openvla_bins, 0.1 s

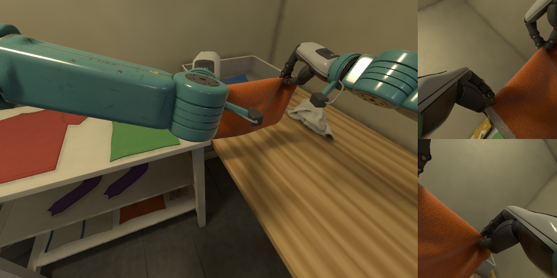R 201 -163 478, -20 13 97, -22 -97 9, 0, tips 15 34 124, 22 49 125, 3 50 126. L 1 -122 431, 0 11 99, -1 99 -11, 0, tips 15 -39 124, 21 -54 126, 5 -54 125. Base. Head -6 41. Camera 501, 0 -75 -66

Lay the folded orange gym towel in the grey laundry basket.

128 128 128 128 128 128 0 128 128 128 128 128 128 128 128 128 128 128 128 128 128 128 0 128 128 128 128 128 128 128 128 128 153 134 126 128 128
